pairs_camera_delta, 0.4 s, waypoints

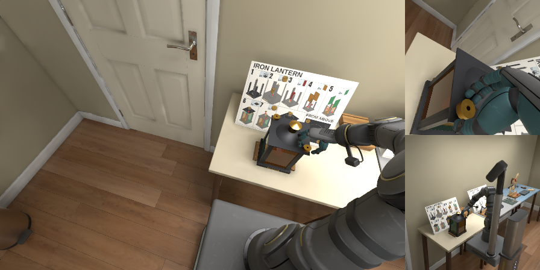R 360 43 635, 1 56 83, -69 -60 41, 33, tips 12 17 104, 20 62 105, 5 62 105. Base. Head 16 56. Camera 747, 0 -56 -83

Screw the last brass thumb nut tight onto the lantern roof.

position x=+0 y=+1 z=+0 rotation rx=+0.0 ry=-23.2 rz=-34.1 grip=-10 thumb thumb_x=+0 thumb_y=+5 thumb_z=+0 index index_x=+0 index_y=-5 index_z=+0 middle middle_x=+0 middle_y=-7 middle_z=+0 | base forward=+0 left=+0 turn_left=+0.0 | head pan=-0.1 tilt=+0.0
